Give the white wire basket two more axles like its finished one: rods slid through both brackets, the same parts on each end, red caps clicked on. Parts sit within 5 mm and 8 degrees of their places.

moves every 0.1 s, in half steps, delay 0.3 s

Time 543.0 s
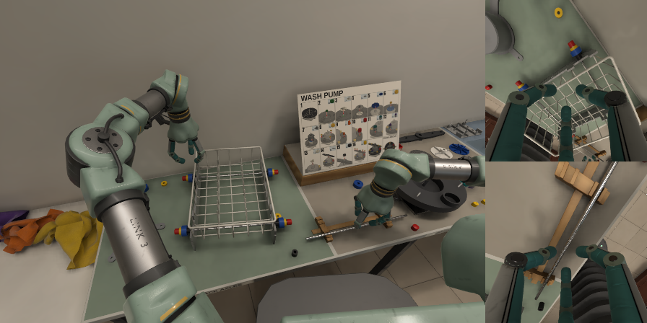C544 R597663350500600499518499402036t500474646i523513646m477513646e660591324 L457625390500600500503500600036t500526647i522487646m477487646e443563320

L500496496
hold
hold
hold
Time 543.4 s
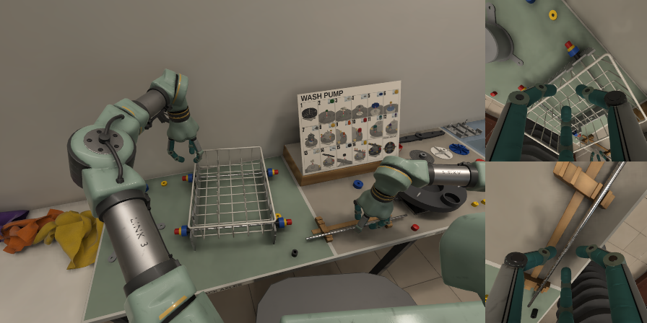C544 R598666349500600499521499402036t500474646i523513646m477513646e662594323 L457625390500600500510500599036t500526647i522487646m477487646e443564321

hold
R500496500
R498496500 L498498498
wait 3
R500510500
R500522502502500500500
R500530502
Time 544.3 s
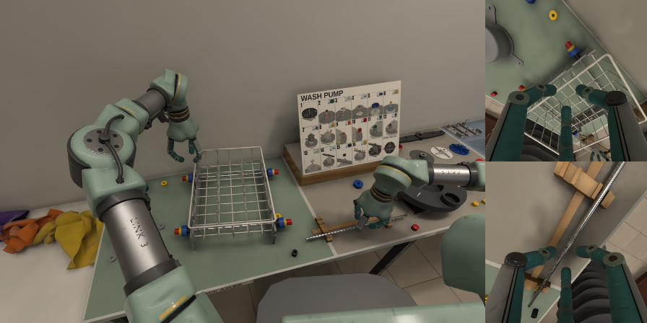C544 R598666350500600499521499402036t500474646i523513646m477513646e661594323 L457625390500600500510500600036t500526647i522487646m477487646e443564321

R498530500
R498520500
R498512502
hold
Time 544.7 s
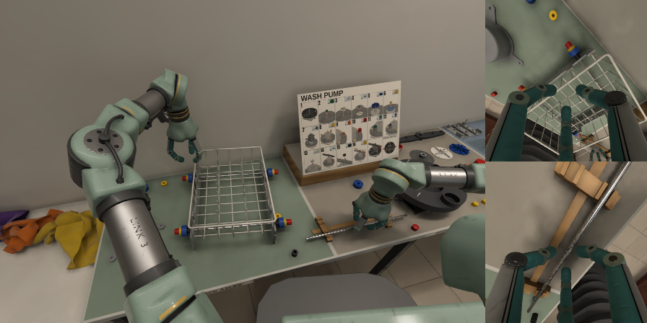C544 R597670350500600500521500402036t500474646i523513646m477513646e661595324 L457625390500600500510500600036t500526647i522487646m477487646e443564321

R500500500
hold
hold
Rt500504501
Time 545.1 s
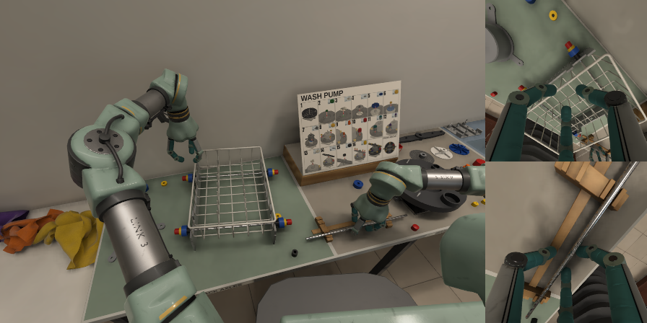C544 R597672351500600500521500402036t500474646i523513646m477513646e661597324 L457625390500600500510500600036t500526647i522487646m477487646e443564321

Rt500505500
Rt500505500
Rt500506499
Rt500506499
Rt500506499
Rt500506499
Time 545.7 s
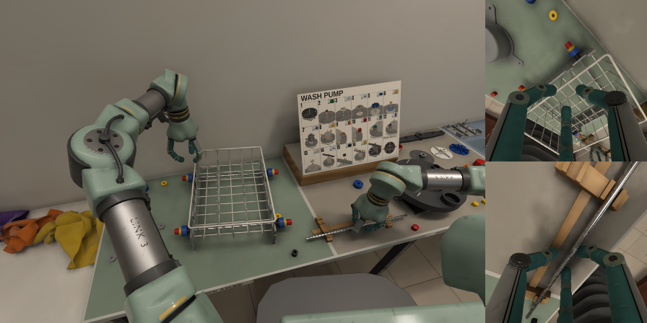C544 R597672351500600500521500402033t500479647i523513646m477513646e661597324 L457625390500600500510500600036t500526647i522487646m477487646e443564321

Rt500507499
Rt500507498
Rt500507497
Rt500507497
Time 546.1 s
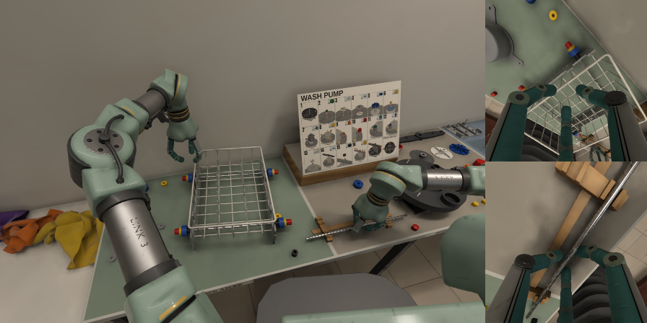C544 R597672351500600500521500402028t500486645i523513646m477513646e661597324 L457625390500600500510500600036t500526647i522487646m477487646e443564321

Rt500506499
hold
Rt500503499m501498500
R500494496i500498500
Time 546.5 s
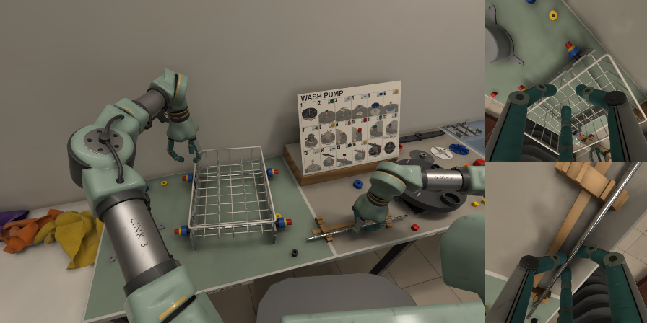C544 R597672351500600500521500402024t500493644i523514646m477514646e661597324 L457625390500600500510500600036t500526647i522487646m477487646e443564321

R500480498
R498464500500500498500
R492454515
R485454535503502494500
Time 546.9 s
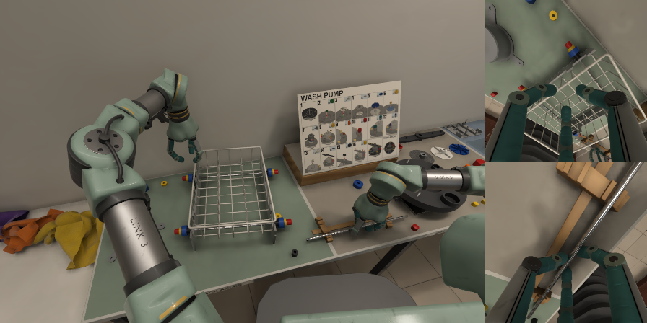C544 R597672351500600500521500402024t500494645i523514647m477514647e661597324 L457625390500600500510500600036t500526647i522487646m477487646e443564321

R471462565503506492500
R457470592503510488500
R441472609503512486500
R430472616501514486500
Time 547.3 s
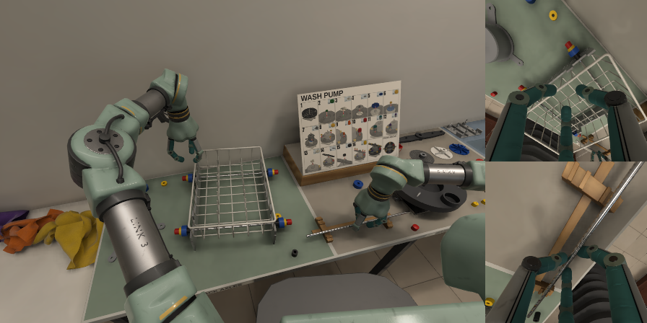C544 R597667352501600500521500402024t500494644i523514647m477514647e659594325 L457625390500600500510500600036t500526647i522487646m477487646e443564321

R429468610501514486500
R432466602501514488500
R438470580503512488500
R442478561503510490500
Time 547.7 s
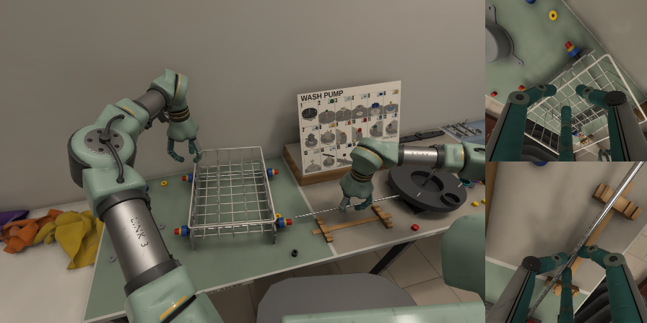C544 R589663368508600501515500401024t500494644i523514647m477514647e646590335 L457625391500600500510500600036t500526647i522487646m477487646e443564321

R446488535
R452496515
R468500503
hold
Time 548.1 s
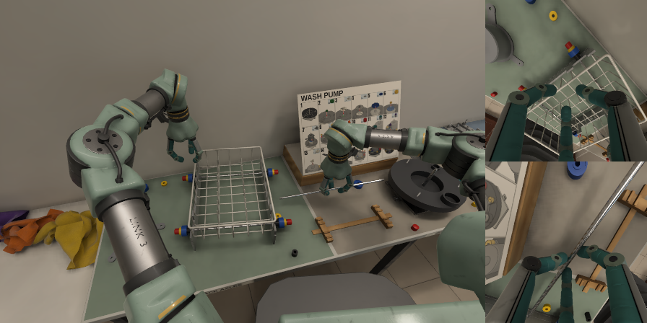C544 R579658383514599501508499400024t500494644i523514647m477514647e628587342 L457625390501600500510500600036t500526647i522487646m477487646e443564320

hold
hold
hold
hold
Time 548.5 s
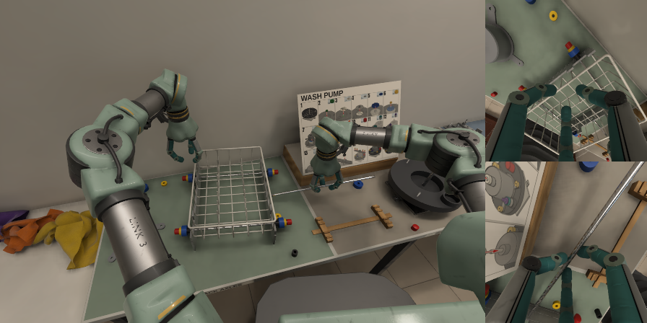C544 R573658385516599501507500400024t500494644i523514647m477514647e621587344 L456625390501600500510500600036t500526647i522487646m477487646e443563320

hold
R502496496
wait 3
R497494494
R491494491500500502500
R489494491
R489496493
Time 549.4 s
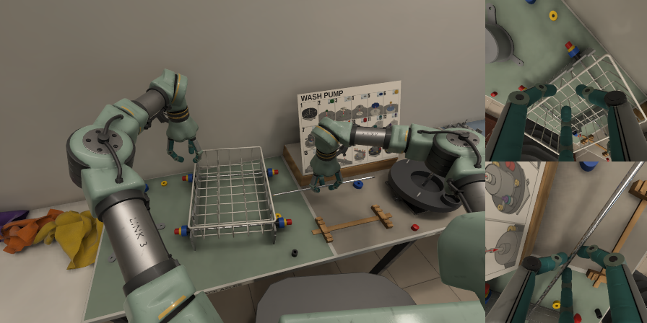C544 R573658385516599501507500400024t500494644i523514647m477514647e621587344 L457625390501600500510500600036t500526647i522487646m477487646e443564320

hold
R496496496
R498494496
R498494496
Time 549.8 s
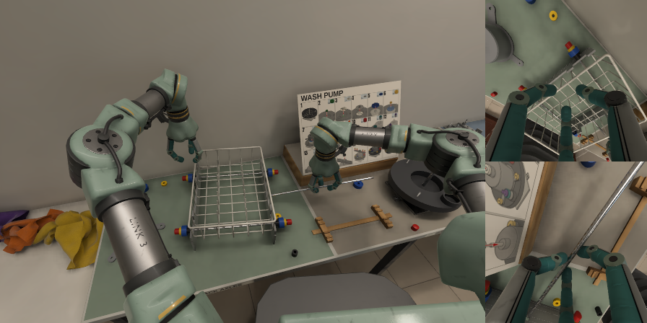C544 R571658384515599501507500400024t500494644i523514647m477514647e620587344 L457625390501600500510500600036t500526647i522487646m477487646e443564320

R498492498
hold
R498492498
hold
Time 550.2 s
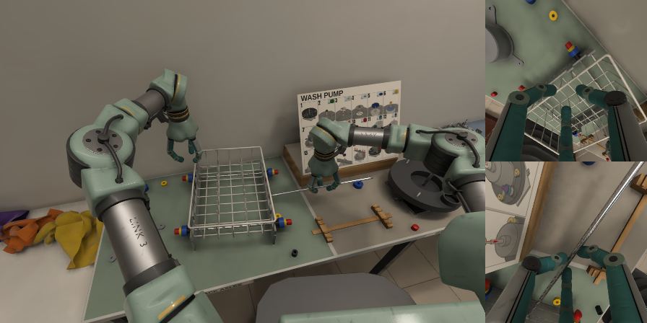C544 R570658384515599501507500400024t500494644i523514647m477514647e620587345 L457625390501600500510500600036t500526647i522487646m477487646e443564320

R496496498
R494498497
R490500497
R488502497
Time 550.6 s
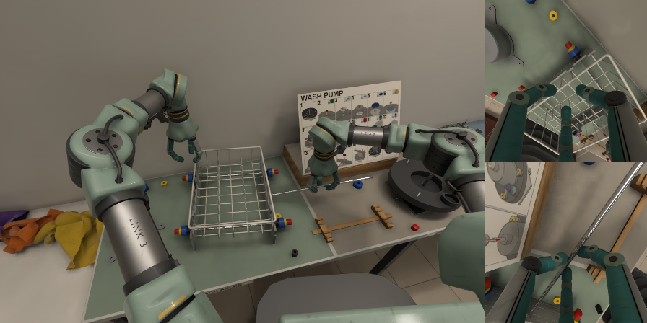C544 R570657384515599501507500400024t500494644i523514647m477514647e619586345 L457625390501600500510500600036t500526647i522487646m477487646e443564320

R486502497
R488500495
R490498495
R496498496
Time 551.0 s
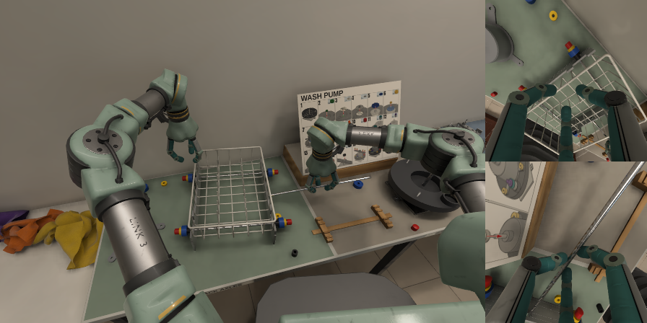C544 R568658384515599501507500400024t500494644i523514647m477514647e618587345 L457625390501600500510500600036t500526647i522487646m477487646e443564320

hold
hold
R492500497500502502500
R482504498500502504500
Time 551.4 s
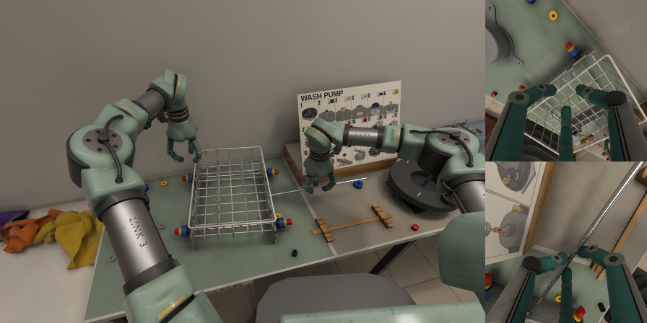C544 R566658383515599501507500400024t500494644i523514647m477514647e617587345 L457625390501600500510500600036t500526647i522487646m477487646e443564320

R470510497501502506500
R462516496501502510500
R456522494501500514500
R452526493498500520500
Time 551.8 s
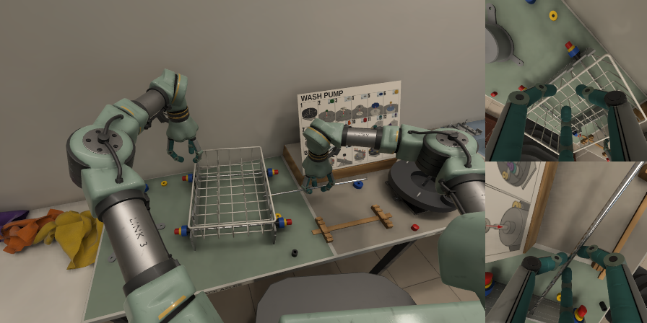C544 R565659383514599501506500400024t500494644i523514647m477514647e616587345 L457625390501600500510500600036t500526647i522487646m477487646e443564320

R446528493498500524500
R444528494497500528500
R442524494499500528500
R442520494499500526500
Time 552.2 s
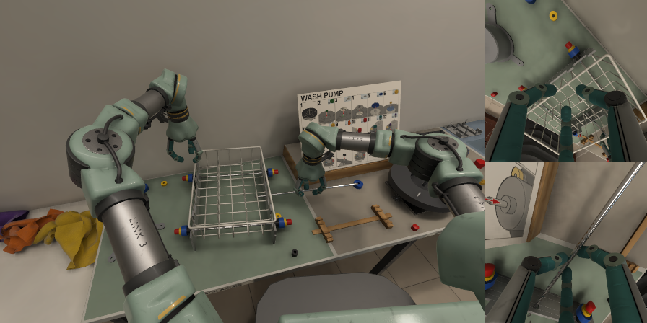C544 R558663383507600501506500400024t500494644i523514647m477514647e614591346 L456625390501600500510500600036t500526647i522487646m477487646e443564320

R444512492500500520500
R448504493499500514500
R456498494499500508500
R464496494499500506500
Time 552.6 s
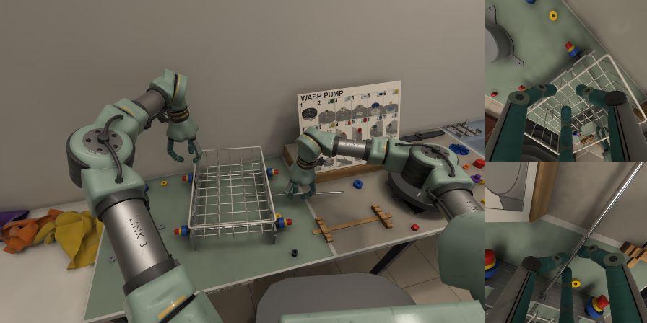C544 R549667383494600500506500400024t500494645i523514647m477514647e613598346 L457625390501600500510500600036t500526647i522487646m477487646e443564320

R476496496
hold
hold
hold
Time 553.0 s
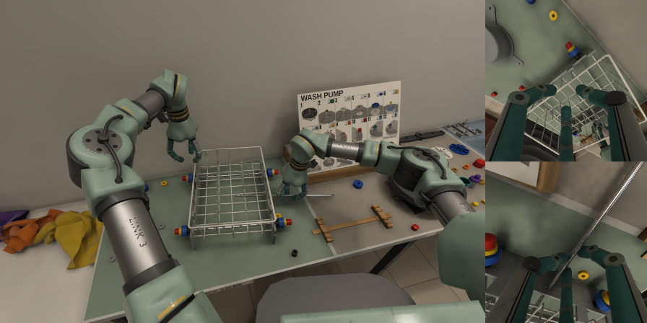C544 R541668382488599499506500400024t500494645i523514647m477514647e609601346 L456625390501600500510500600036t500526647i522487646m477487646e443563320

hold
Rt500501499i500499500m500499500
R500496496t500501500i499500500m500499500
R504492496t500499500i501501500m499501500
R511484495t500497500i503501500m497502500
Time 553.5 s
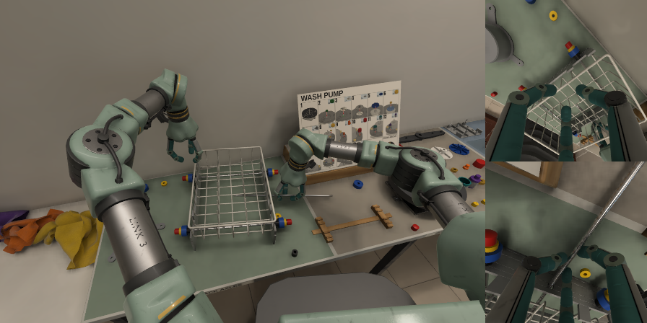C544 R540668382487599499506500400024t500494645i523514647m477514647e608601346 L457625390501600500510500600036t500526647i522487646m477487646e443563320

R527474495t500496500i504502500m496502500
R545468492500500498500t500489501i505502500m495502500
R577474492t500485502i502500500m499500500
R605484492502498498500t500487501i499498500m502498500
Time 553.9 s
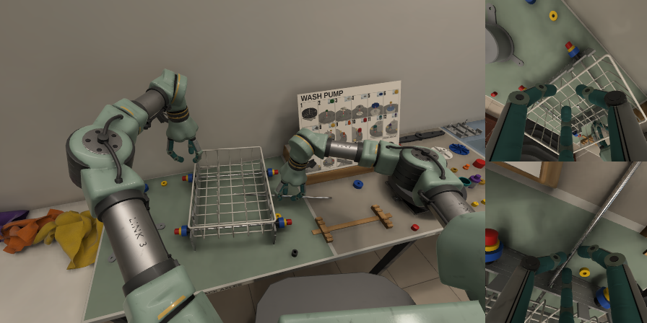C544 R540666382487599499506500400029t500491645i525515647m475516647e608601346 L456625390501600500510500600036t500526647i522487646m477487646e443563320

R635496495502500500500i496497500m504497500
R653504499500502502500t500497500i495497500m504497500
R650504503
R636502505498500504500
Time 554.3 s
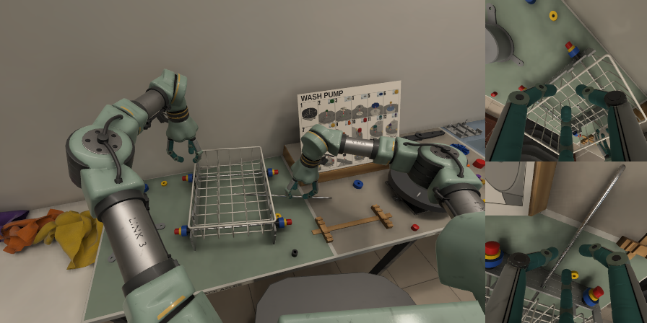C544 R549663381488599499506500400041t500477646i527516647m473516647e617598345 L456625390501600500510500600036t500526647i522487646m477487646e443563320

R608500505
R584504504
R554514501
R532524501
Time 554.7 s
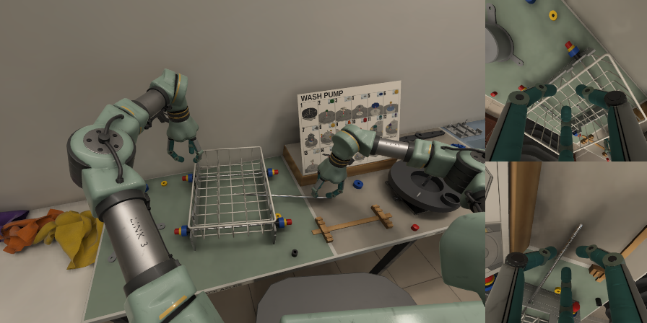C544 R571664382487599500505500400036t500475646i523513647m477513647e636598340 L457625390501600500510500600036t500526647i522487646m477487646e443564320

R516522500
hold
hold
hold
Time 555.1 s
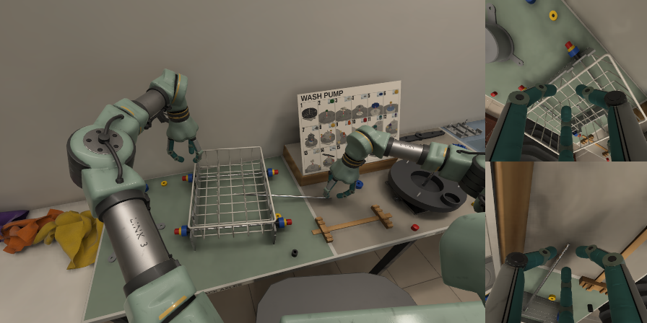C544 R583667382486599499506500400036t500475646i522513647m477513647e643599336 L457625390501600500510500600036t500526647i522487646m477487646e443564320

hold
R496512496500502502500t500503501i497498500m504498500
R495526493t500503499i495497498m505497498
R495534491t500503500i497498500m503498500
R497532494502502502500t500504499i495497498m505497498
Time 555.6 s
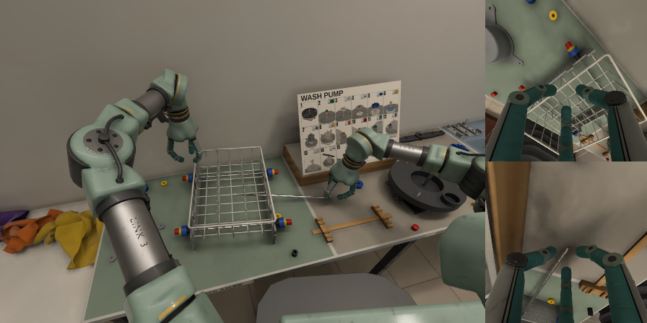C544 R583668383486599499506500400036t500475646i522513647m477513647e644600336 L457625390500600500510500600036t500526647i522487646m477487646e443564320

R499522494t500508497i490494496m510494496
Rt500499500i501500500m499500500
Rt500497501i504502502
hold
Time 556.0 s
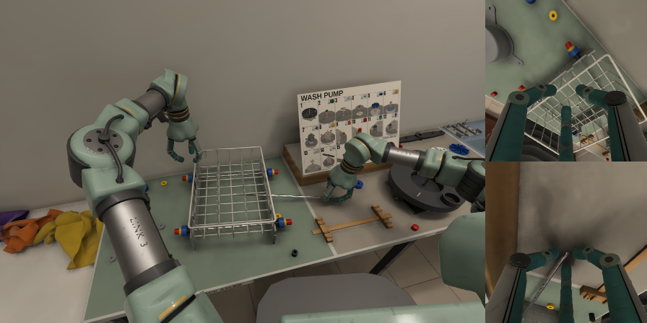C544 R582672382485599499505500400026t500478646i518511646m482511646e643603336 L457625390501600500510500600036t500526647i522487646m477487646e443564320

Ri505503503
Ri506504503
Ri506504503
Ri507504503
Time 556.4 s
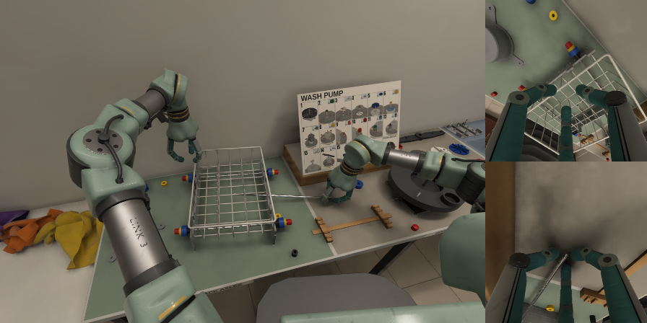C544 R582674382485599500504500400024t500478646i515508645m481511646e644604335 L457625390501600500510500600036t500526647i522487646m477487646e443564320

Rt500503500i501501502m503499500
Rt500504500i499499501m504498500
Rt500504500i498499501
Rt500504500i498499501m504498500
Rt500504500i498499501m504498500
Rt500504500i498499501m504498500
